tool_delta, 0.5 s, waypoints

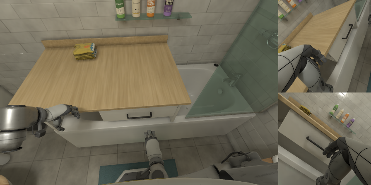R 50 734 215, -4 88 47, -8 -47 88, 69, tips 12 9 134, 25 93 135, 6 93 135, -12 94 132. L -346 583 265, -2 100 -4, -50 -5 -87, 69, tips 12 -8 134, 25 -93 135, 7 -93 135, -11 -94 131. Base. Head -5 52. Camera 1512, 0 79 62, 100 0 0

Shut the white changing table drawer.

done
